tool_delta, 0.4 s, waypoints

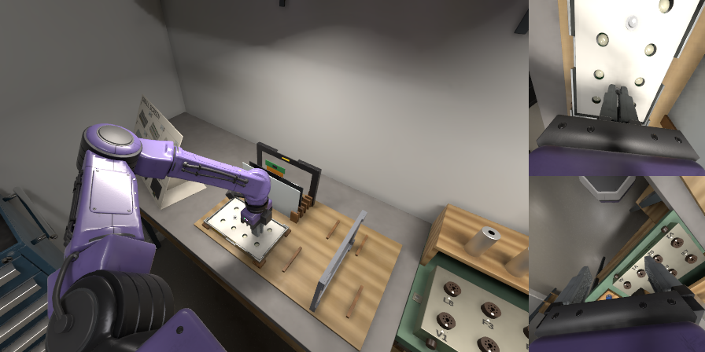R 442 459 -11, 0 100 0, -23 0 97, 94. L -23 660 465, 0 100 0, 61 0 79, 8. Base. Camera 701, 0 67 74, 100 0 0

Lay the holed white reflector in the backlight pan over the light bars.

R500500500 L500500511500500500492
